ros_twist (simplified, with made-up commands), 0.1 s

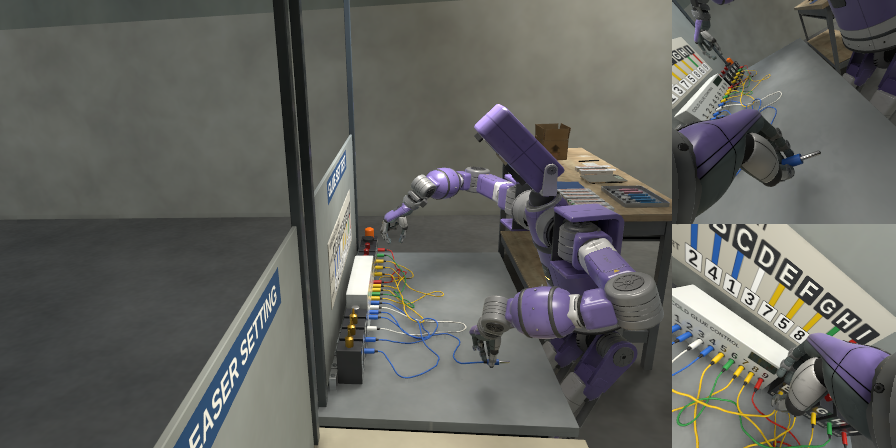R 462 -349 225, 0 0 -100, 98 -18 0, 27, tips 15 26 124, 23 68 126, 6 67 126, -10 40 66. L 306 251 89, -8 2 -100, -5 100 2, 9, tips 14 -34 124, 24 -57 126, 6 -58 125, -10 -43 56. Base. Camera 745 1429 899, -4 -95 -32, -100 6 -5

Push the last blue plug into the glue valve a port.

right_twist: {linear: {x: 0.000, y: 0.000, z: 0.000}, angular: {x: 0.00, y: 0.00, z: 0.00}}
right_gripper: {position: 0.027}
right_thumb: {thumb_x: 0.000, thumb_y: 0.000, thumb_z: 0.000}
right_index: {index_x: 0.000, index_y: 0.000, index_z: 0.000}
right_middle: {middle_x: 0.000, middle_y: 0.000, middle_z: 0.000}
right_ring: {ring_x: 0.000, ring_y: 0.000, ring_z: 0.000}
left_twist: {linear: {x: 0.124, y: -0.030, z: 0.008}, angular: {x: -0.02, y: -0.03, z: 1.50}}
left_gripper: {position: 0.000}
left_thumb: {thumb_x: 0.000, thumb_y: 0.000, thumb_z: 0.000}
left_index: {index_x: 0.000, index_y: 0.000, index_z: 0.000}
left_middle: {middle_x: 0.000, middle_y: 0.000, middle_z: 0.000}
left_ring: {ring_x: 0.000, ring_y: 0.000, ring_z: 0.000}
cmd_vel: {linear: {x: 0.000, y: 0.000}, angular: {z: 0.00}}
